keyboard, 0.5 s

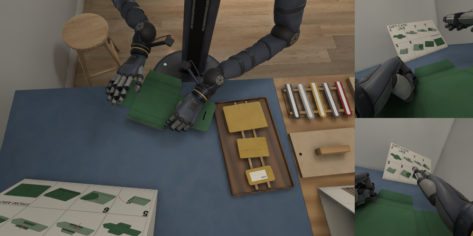R -127 636 322, 4 72 -70, -45 -61 -65, 25, tips 60 102 74, 26 140 101, 4 145 109, -18 140 102, -41 118 90. L -27 691 246, -62 73 -29, 25 52 81, 0, tips 21 -44 80, 18 -45 124, 6 -43 74, -10 -40 66, -22 -39 60. Base. Camera 1501, 1 93 36, 100 -1 0

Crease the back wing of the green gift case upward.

R> x25 thumb -36 -53 5 index -6 -84 18 middle 2 -97 -36 ring 8 -101 -35 little 17 -78 -27 L> index 0 -1 0
